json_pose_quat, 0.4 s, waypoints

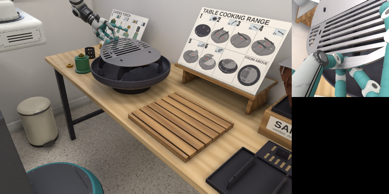R 583 128 196, 39 -74 -55, -15 54 -83, 1, tips 0 -5 144, 89 -29 145, 5 9 148, -5 9 147, -89 -29 145. Base. Camera -46 -898 568, 54 65 -53, 77 -63 1
{"arm": {"position": [0.583, 0.128, 0.196], "rotation": [0.141, -0.162, 0.866, -0.452], "gripper": 0.001, "thumb": [0.000, -0.005, 0.144], "index": [0.089, -0.029, 0.145], "middle": [0.005, 0.009, 0.148], "ring": [-0.005, 0.009, 0.147], "little": [-0.089, -0.029, 0.145]}, "base": [0.000, 0.000, 0.000]}

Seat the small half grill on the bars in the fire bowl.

{"arm": {"position": [0.583, 0.130, 0.191], "rotation": [0.138, -0.164, 0.858, -0.466], "gripper": 0.018, "thumb": [0.001, 0.015, 0.129], "middle": [-0.011, -0.012, 0.129], "ring": [0.012, -0.014, 0.127]}}
